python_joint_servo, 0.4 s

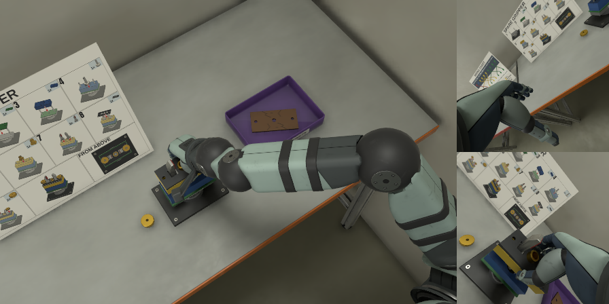R joints 139 -1 33 83 39 -18 8, 615 -73 134, 2 8 -100, 98 -22 0, 44, tips 12 12 104, 17 69 105, 3 68 105, -11 68 102. L joints 156 -13 -58 120 -55 -13 -13, 438 352 172, 0 0 -100, -100 0 0, 81, tips 13 10 103, 18 -89 104, 3 -89 105, -11 -90 102. Torso joints 635. Base. Camera 242 156 1039, 32 -31 -89, -76 -65 -5
right.servo_j([2.434, -0.018, 0.583, 1.440, 0.672, -0.315, 0.142])
right.gripper.move(0.044)
right.move_thumb(0.012, 0.012, 0.104)
right.move_index(0.017, 0.069, 0.105)
right.move_middle(0.003, 0.068, 0.105)
right.move_ring(-0.011, 0.068, 0.102)
left.servo_j([2.728, -0.228, -1.020, 2.094, -0.968, -0.233, -0.227])
left.gripper.move(0.081)
left.move_thumb(0.013, 0.010, 0.103)
left.move_index(0.018, -0.089, 0.104)
left.move_middle(0.003, -0.089, 0.105)
left.move_ring(-0.011, -0.090, 0.102)
torso.move(0.635)
base.move(0.000, 0.000, 0.000)

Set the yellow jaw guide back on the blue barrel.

right.servo_j([2.443, -0.009, 0.586, 1.466, 0.672, -0.302, 0.148])
right.gripper.move(0.029)
right.move_thumb(0.015, 0.048, 0.092)
right.move_index(0.017, 0.050, 0.101)
right.move_middle(0.003, 0.055, 0.102)
right.move_ring(-0.011, 0.063, 0.101)
left.servo_j([2.730, -0.229, -1.021, 2.096, -0.969, -0.234, -0.228])
